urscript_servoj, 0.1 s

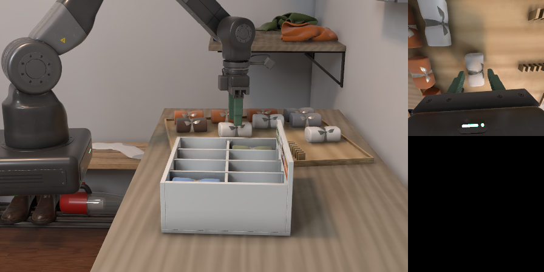R joints -22 45 88 0 47 17, 546 130 60, 0 0 -100, 9 -100 0, 54. Torso joints 425. Base. Camera 363 -1267 419, 7 96 -28, 100 -7 0
servoj([-0.3889, 0.7838, 1.5340, 0.0064, 0.8245, 0.2980])
rq_move(130)
set_torso([0.425])
set_base([0.000, 0.000, 0.0000])

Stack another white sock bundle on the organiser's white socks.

servoj([-0.3907, 0.8125, 1.5404, 0.0064, 0.7879, 0.2996])
set_base([0.000, 0.000, -0.0001])
